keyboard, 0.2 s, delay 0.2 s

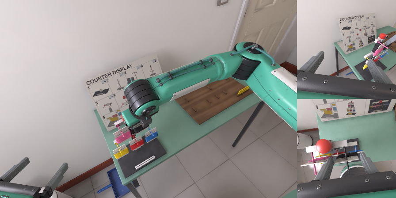R -84 481 329, -17 94 30, 86 -1 52, 66. L -342 415 153, 8 40 91, 99 9 -13, 110. Base. Camera 1515, -8 74 67, 99 11 0

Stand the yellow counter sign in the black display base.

R> d5 r3 s9
